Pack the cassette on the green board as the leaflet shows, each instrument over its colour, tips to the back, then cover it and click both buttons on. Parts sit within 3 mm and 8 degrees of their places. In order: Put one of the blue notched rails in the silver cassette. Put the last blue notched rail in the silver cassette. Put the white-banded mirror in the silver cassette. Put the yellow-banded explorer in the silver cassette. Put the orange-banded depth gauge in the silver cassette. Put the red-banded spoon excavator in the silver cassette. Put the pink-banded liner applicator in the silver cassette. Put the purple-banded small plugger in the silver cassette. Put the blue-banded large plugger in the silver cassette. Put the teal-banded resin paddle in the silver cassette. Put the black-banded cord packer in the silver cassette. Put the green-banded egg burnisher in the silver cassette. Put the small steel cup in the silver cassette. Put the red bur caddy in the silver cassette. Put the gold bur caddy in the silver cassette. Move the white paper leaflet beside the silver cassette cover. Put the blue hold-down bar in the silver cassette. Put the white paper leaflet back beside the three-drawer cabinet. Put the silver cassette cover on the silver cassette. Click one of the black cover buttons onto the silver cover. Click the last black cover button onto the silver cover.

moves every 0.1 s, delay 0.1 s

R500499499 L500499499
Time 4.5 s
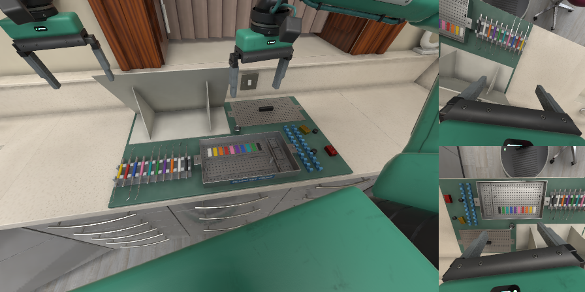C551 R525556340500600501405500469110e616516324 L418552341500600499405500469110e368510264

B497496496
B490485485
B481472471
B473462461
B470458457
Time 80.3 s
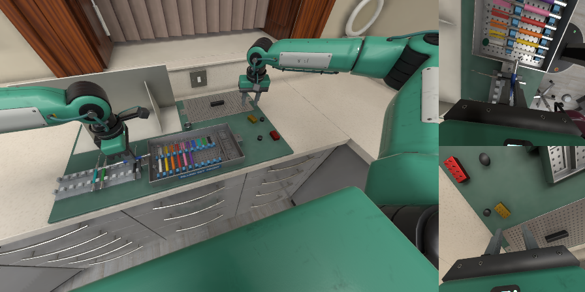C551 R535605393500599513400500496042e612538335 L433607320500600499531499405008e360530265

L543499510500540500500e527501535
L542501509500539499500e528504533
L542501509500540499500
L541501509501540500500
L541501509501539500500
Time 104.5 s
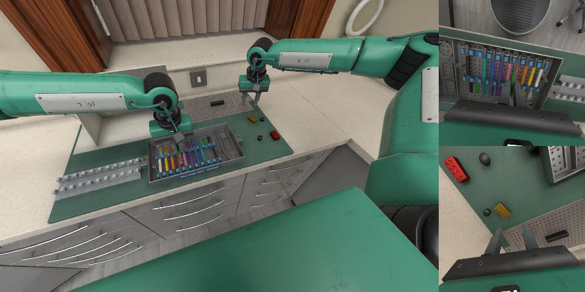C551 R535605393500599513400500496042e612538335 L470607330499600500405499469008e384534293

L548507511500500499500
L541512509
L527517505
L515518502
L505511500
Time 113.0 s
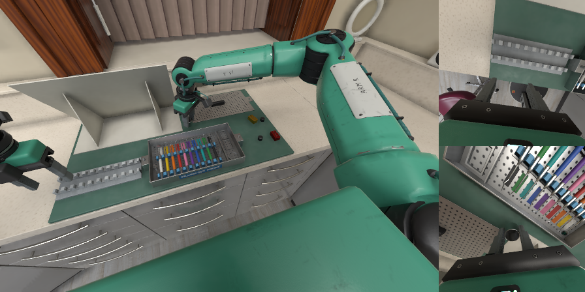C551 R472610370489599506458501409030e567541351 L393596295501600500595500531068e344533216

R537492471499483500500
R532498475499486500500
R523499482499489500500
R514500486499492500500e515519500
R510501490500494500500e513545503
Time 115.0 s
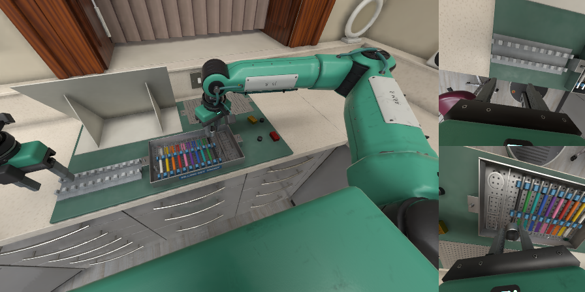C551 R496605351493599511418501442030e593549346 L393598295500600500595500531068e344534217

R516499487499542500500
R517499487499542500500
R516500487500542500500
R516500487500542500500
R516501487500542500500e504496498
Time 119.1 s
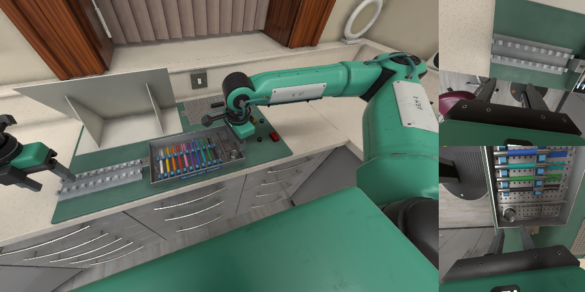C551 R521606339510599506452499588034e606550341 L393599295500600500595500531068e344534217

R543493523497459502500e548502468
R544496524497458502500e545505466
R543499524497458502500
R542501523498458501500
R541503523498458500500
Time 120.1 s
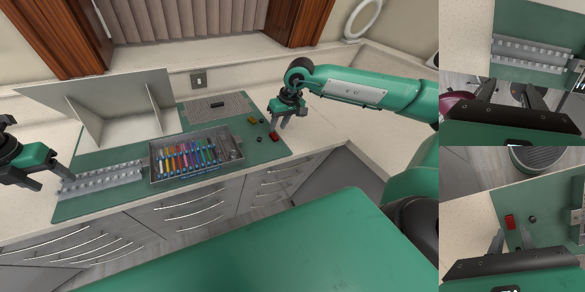C551 R560611361500600501404500473034e640555312 L393598295500600500595500531068e343534217

R500511499
R499503499500500500500
hold
hold
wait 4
R499508499500499500500e498498501
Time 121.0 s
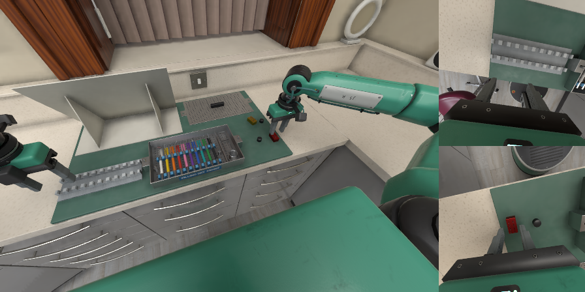C551 R561615361501600501404501472034e640557312 L393599295500600500595500531068e343534217

R499516499500498500500
R500516499
R500511499
R500507499
R500504499
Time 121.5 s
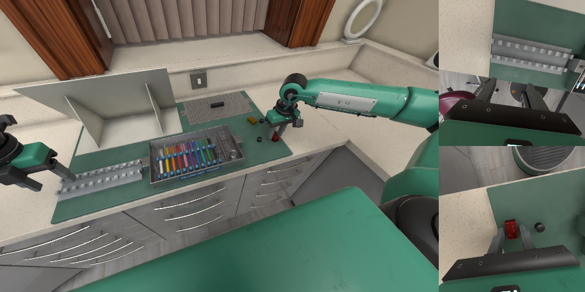C551 R560622361501600501405501470034e639557313 L393599295500600500595500531068e343534217

R500502499
hold
R500500499
R500499499501500500466
hold
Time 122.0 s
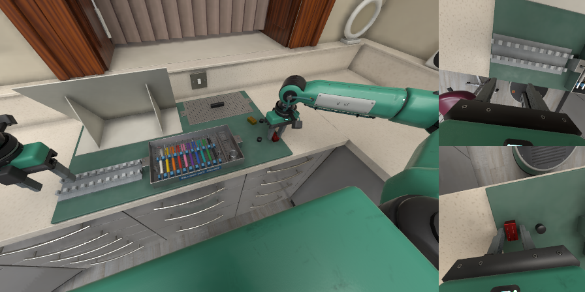C551 R560623361501600501405501470034e639558313 L393599295500600500595500531068e343534217

hold
hold
R500497499
R500487499
R498474498
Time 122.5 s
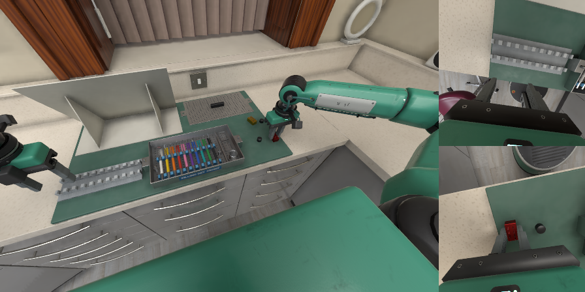C551 R560622361501600501405501470023e639558313 L393599295500600500595500531068e343534217

R489465496
R478464494
R466470492
R459479490499500500500e473490529
R452487489e467490533
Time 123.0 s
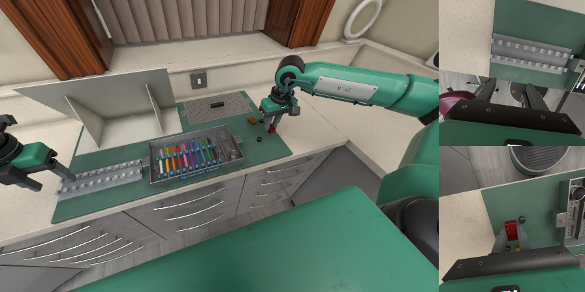C551 R550606359501600502405501470023e635554318 L393599295500600500595500531068e343534217

R450493488e464493533
R449498487e462496532
R451501488e459497530
R454504488e460499527
R458508489e463500523
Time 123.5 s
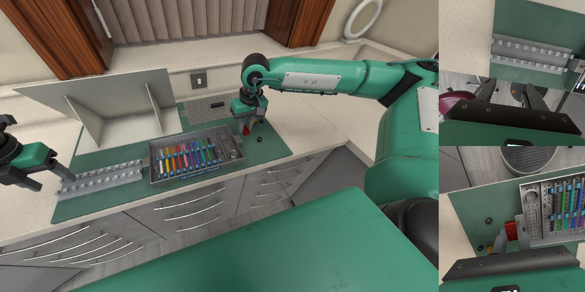C551 R524605353501600501405501470023e617550334 L393599295500600500595500531068e344534217

R467515491
R477522493 L501499499
R488524496
R497521498
R501513499
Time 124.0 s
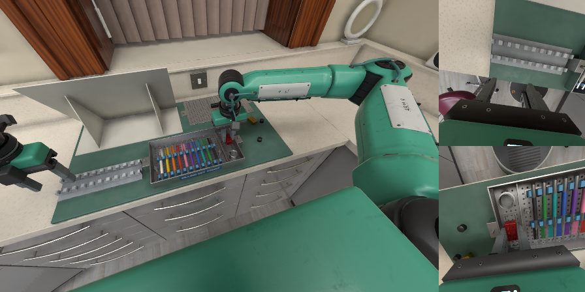C551 R510614350501600501405501470023e603553343 L393599295500600500595500531068e344534217

hold
hold
hold
R501503499501500500500
R502507499502500500500
R502509498
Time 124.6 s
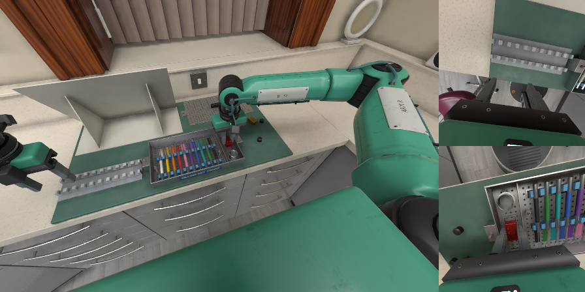C551 R511617350500600502405501470023e603555343 L393599295500600500595500531068e344534217

R502508499
R501506499
R501504499
hold
R501500499500500501510
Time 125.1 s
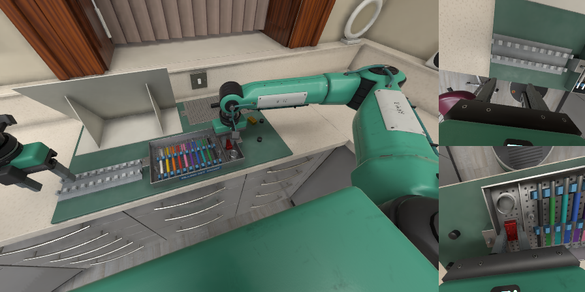C551 R511621350500600503405501470023e603557343 L393599295500600500595500531068e344534217

R500500499500500501506
hold
hold
R501497500
R501485500
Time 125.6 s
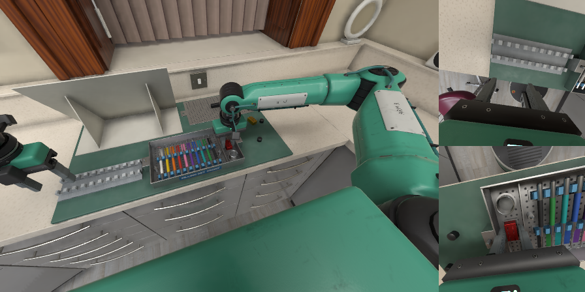C551 R511622350500600503405500470029e603558342 L393599295500600500595500531068e344534217

R502471501
R505462505500499500500
R511460512500497500505e507480495
R521469525500495499500
R530481536500493499500
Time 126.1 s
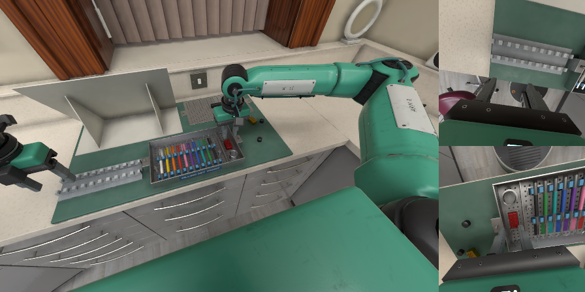C551 R513608352499600503405500468032e606551341 L393599295500600500595500531068e344534217

R535492542499491500500
R537497545499491500500
R537501545500491499500
R535504543501491499500
R530513536500492499500e505504497
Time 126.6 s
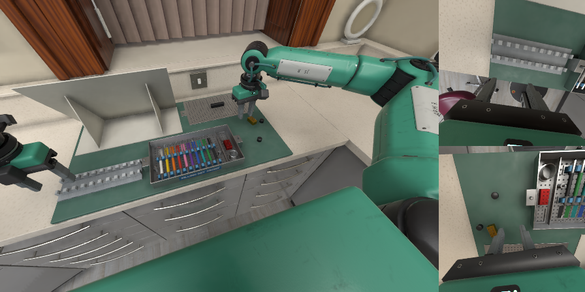C551 R530603374500600501411501454034e615551335 L393598295500600500595500531068e344534217

R524522528500494500500
R515526517501496500500
R507524507
R502514501
R500504500
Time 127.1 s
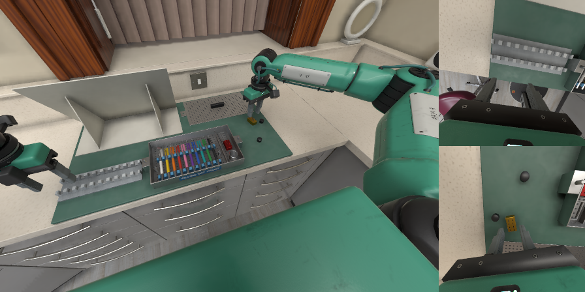C551 R540613386500600501416501446034e618555334 L393599295500600500595500531068e343534217

hold
hold
R501508499499500500500
R501516499
R500517499
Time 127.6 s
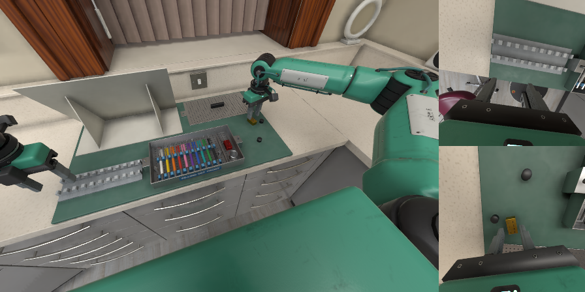C551 R541617387501600500416501446034e618556334 L393599295500600500595500531068e344534217

R500512499
R500508499
R500504499
R500501499
hold
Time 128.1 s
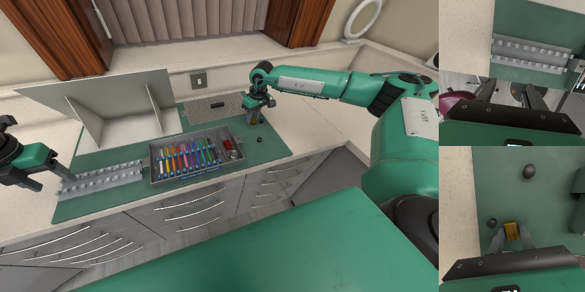C551 R541623387500600500416501446034e617559334 L393599295500600500595500531068e344534217

R501500499500500500466
hold
hold
hold
R500497499
R499485498
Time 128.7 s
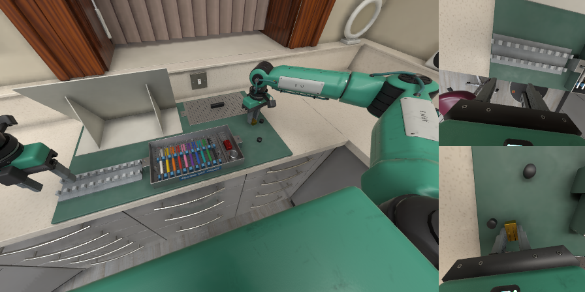C551 R541623387501600500416501446023e617559334 L393599295500600500595500531068e344534217

R498472497500501500500
R493462494500502500500
R485461489500503500500e492485505
R473469481500506500500e487486508
R464481474500508500500e480490512
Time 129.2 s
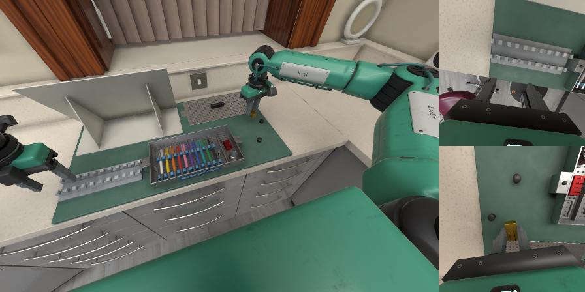C551 R537610384500600500414501448023e616554335 L393599295500600500595500531068e343534217

R459492470500509500500e476496514
R456496468500510500500e473495515
R457502468500510500500
R460506470500509500500
R469515477500506501500
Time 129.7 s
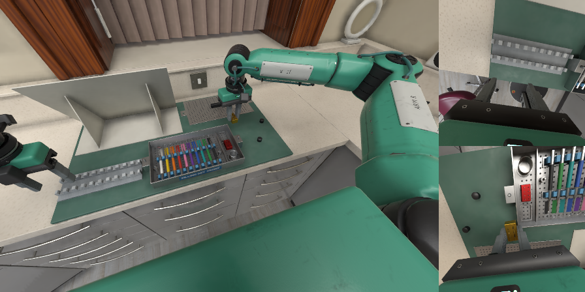C551 R514605368501600501406501465023e605550341 L393598295500600500595500531068e344534217

R480524484500504501500
R491527492
R498523497
R501512499
hold
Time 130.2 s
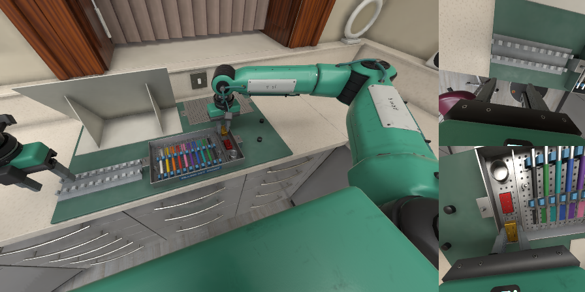C551 R506616363501600501405501470023e597555345 L393598295500600500595500531068e344534217

hold
hold
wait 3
R502499500
hold
hold
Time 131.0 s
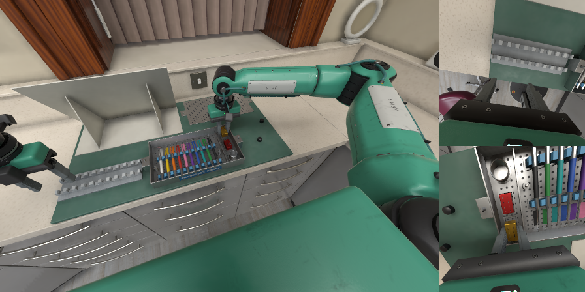C551 R507617363501600501405501469023e598555345 L393598295500600500595500531068e344534217

hold
R500503498
R500507497499501500500
R501509497
R501508499
R501506500
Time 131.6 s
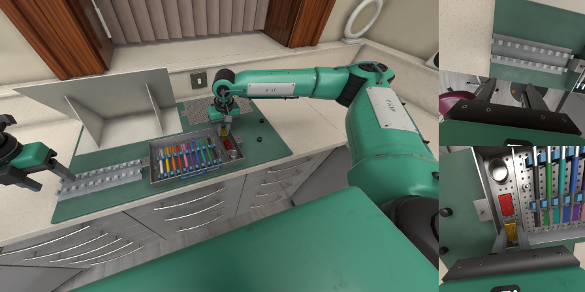C551 R507619363501600500405501470023e598557345 L393598295500600500595500531068e344534217

R501504499
R501502499
R501501499500500500510
R501500499500500500506
hold
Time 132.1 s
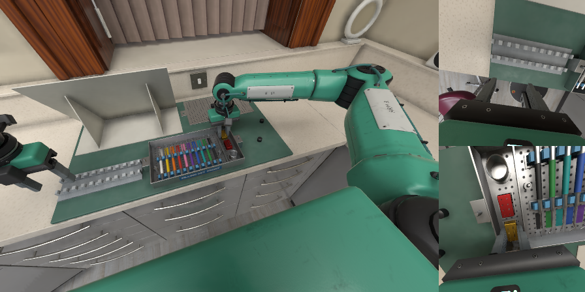C551 R507622363501600500405501470026e598558345 L393598295500600500595500531068e344534217

hold
R501497499
R501486499
R500473499e500486500
R499462500e499481500
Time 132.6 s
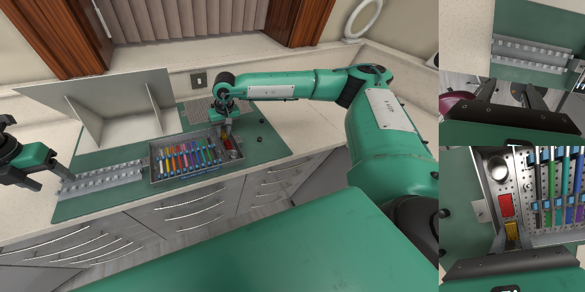C551 R507620363501600500405501470029e598557345 L393598295500600500595500531068e344534217

R497456499500502501500e497480500
R493455499500504501500e494481501
R488454499499507502500
R482456499499511503500
R477457498499514505500
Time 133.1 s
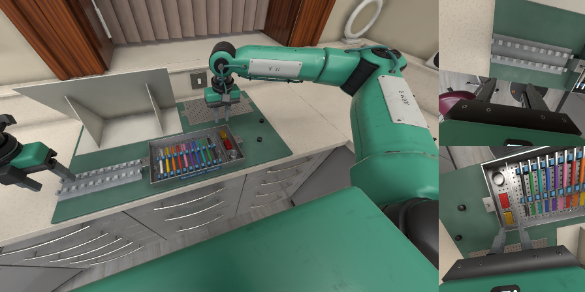C551 R504598363499600500403499475029e596547345 L393598295500600500595500531068e344534217

R470459497500517506500
R466462497500520507500
R461465497500524508500e473481504
R458467497501525509500e471480503
R454470496502527509500
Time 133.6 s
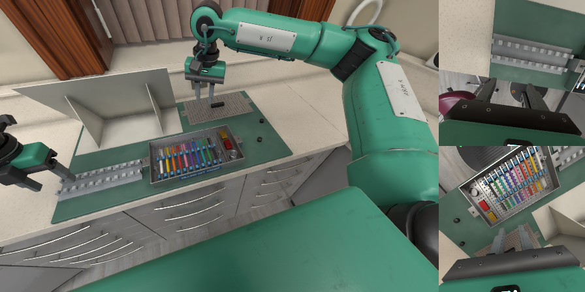C551 R490579362489599501401489504029e585538347 L393599295500600500595500531068e344534217

R452471496503528509500
R452473496505528509500
R451473496506529509500
R451475497506528509500
R449476497506527508500
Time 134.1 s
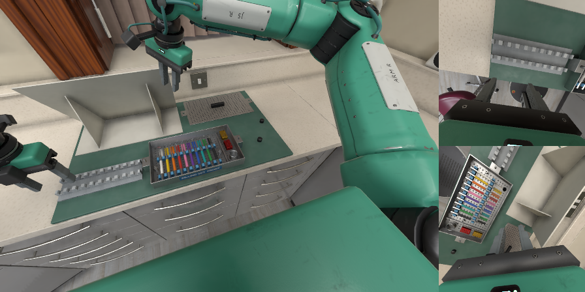C551 R462563360477596517420471553029e567527347 L393599295500600500595500531068e344534217

R449479498507525506500e447477488
R448482499507524505500e443477483
R447486500507522505500
R446490501507519504500
R448496502506516503500
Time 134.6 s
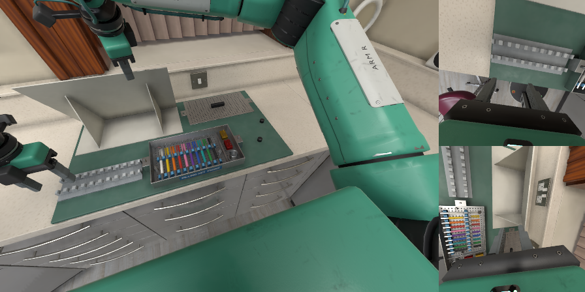C551 R435553360479590538455457578029e539515340 L393598295500600500595500531068e344534217

R451500503505513502500
R461502503504509502500
R473502502503506502500
R488501501
hold
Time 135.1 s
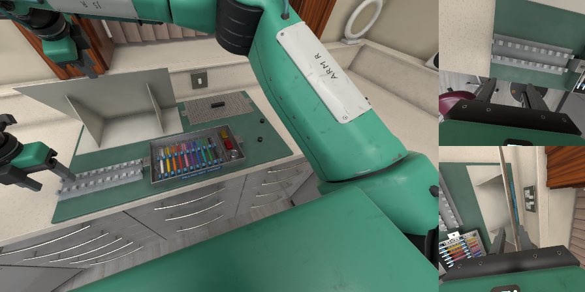C551 R412553361486587548473450583029e513515330 L394599295500600500595500531068e345534217

hold
hold
R500511504
R499522509
R498529514
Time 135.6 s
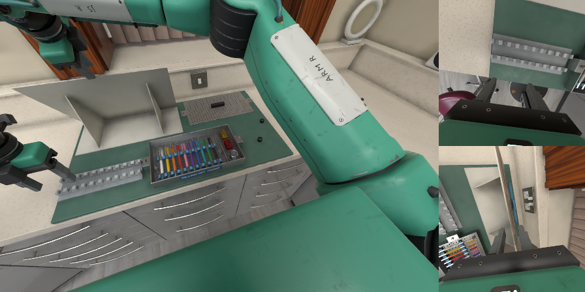C551 R410555362485586548474449582029e511517330 L394598295500600500595500531068e344534217

R498528515500499500500
R498525513
R499519509
R500510504
hold
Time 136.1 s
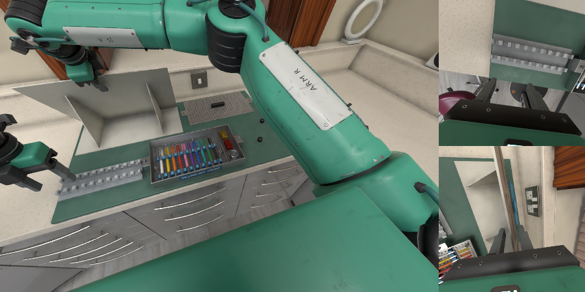C551 R409568369485586548473450582029e510525332 L394598295500600500595500531068e344534217

hold
R502498499500500500471
hold
hold
R501499499
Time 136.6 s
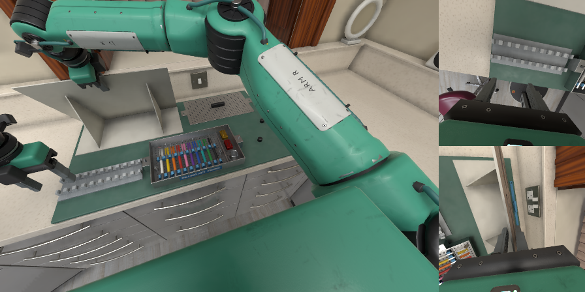C551 R408569369485586548473450582006e510525332 L394598295500600500595500531068e344534217

hold
R501498499
R501497499
R501495499
R502494499
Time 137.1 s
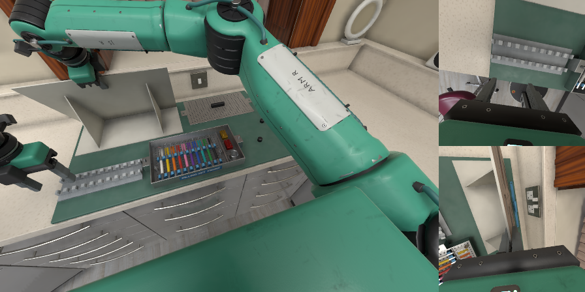C551 R408569369485587548473450582003e509525332 L394598295500600500595500531068e344534217

hold
hold
hold
hold
R503487498
R507476498
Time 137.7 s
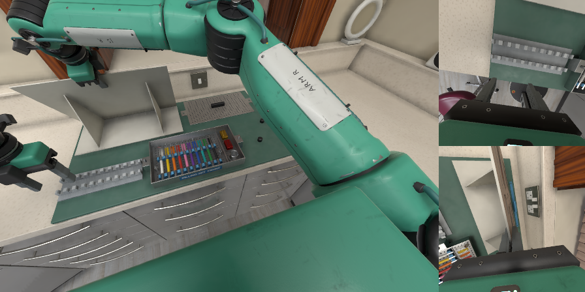C551 R408568369485587548473450582003e509525332 L394598295500600500595500531068e344534217

R519471501
R532475506
R544484512
R549493515
R551498516
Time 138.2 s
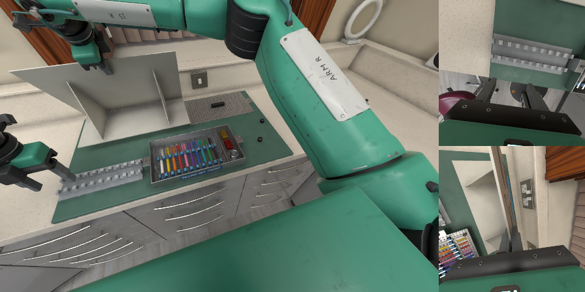C551 R420558371485587548473450582003e521518336 L394598295500600500595500531068e345534217

R550499515
R550498514500501500500
R550498515 L502499501
R551498516 L504499513501500501500
R551498516 L507499528503500502500
